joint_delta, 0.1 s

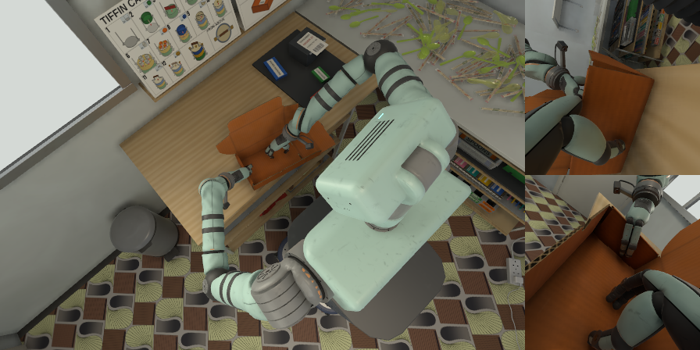R joints 79 51 -104 105 52 -23 40, 427 -76 775, 1 1 -100, 43 90 1, 42, tips 13 11 104, 18 66 106, 3 66 106. L joints 28 32 -31 94 96 -66 -72, 462 74 781, 43 -29 -86, 30 94 -17, 5, tips 11 -34 103, 17 -50 104, 4 -52 104. Torso joints 242. Base. Camera 67 208 1764, 32 -17 -93, -66 -75 -9

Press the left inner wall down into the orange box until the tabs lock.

R497492493489503501497485t500509500i500499500m501497501 L502501500500501500500495t504486495i500508497m500504499 T499 B500500500
